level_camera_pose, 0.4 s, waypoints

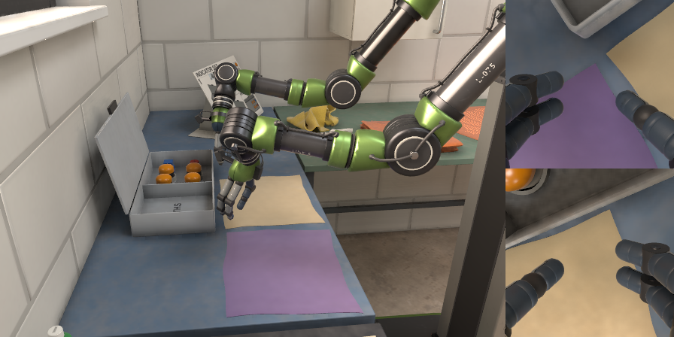R -95 497 1213, 0 100 0, 21 0 98, 40, tips 0 -29 146, 12 28 147, -12 28 147. L -50 515 919, -26 96 3, 54 12 83, 40, tips 0 29 145, 12 -28 147, -12 -28 147. Base. Camera 594, 0 41 91, 100 1 0
R476624553500600500521500598040t500500500i500500500m500500500 L487629480474596503554512583040t500500500i500500500m500500500 B500500500

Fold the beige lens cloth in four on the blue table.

R477629552500600500502500600040 L485630491491600499513502599040
